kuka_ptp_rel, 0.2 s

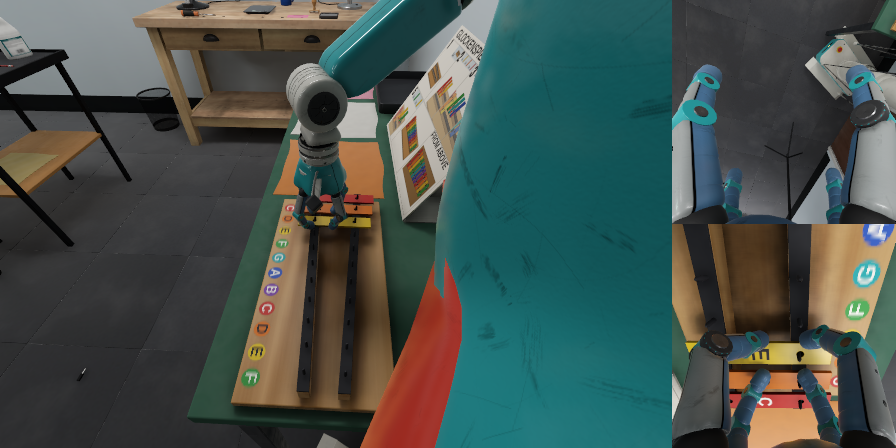R joints 34 68 -75 102 61 -56 67, 332 -395 57, 0 -1 -100, 95 -31 0, 41, tips 0 -27 122, 27 0 122, 0 27 123, -27 0 123. L joints 85 58 -52 88 -82 111 -40, 485 271 509, 0 -1 -100, 0 -100 1, 126, tips 0 73 123, 73 0 123, 0 -73 123, -73 0 123. Torso joints 648. Base. Head -60 45. Camera 117 -71 425, 35 -61 -71, -87 -50 0

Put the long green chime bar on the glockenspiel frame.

R: PTP_REL {A1 0.02, A2 0.10, A3 0.03, A4 0.09, A5 0.06, A6 -0.04, A7 -0.02}
R: GRIP(44.6)
